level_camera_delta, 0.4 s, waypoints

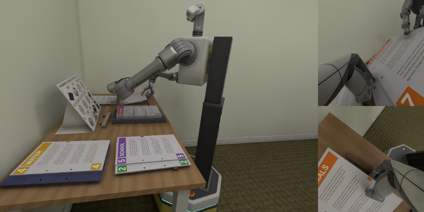R -124 375 1432, -76 64 -13, 63 77 11, 16, tips 16 35 134, 26 67 135, 7 66 135, -11 43 71. L -325 411 1401, 1 92 40, -4 40 -91, 0, tips 22 -47 87, 19 -51 134, 6 -47 80, -11 -43 72. Base. Camera 1180, 2 31 95, 100 -6 0

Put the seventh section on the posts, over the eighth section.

R499487499497500516497t501505501i500502500m499501500r500500500 L500497500499500500500t500500499i500498500m500501501r500500500 B500500500
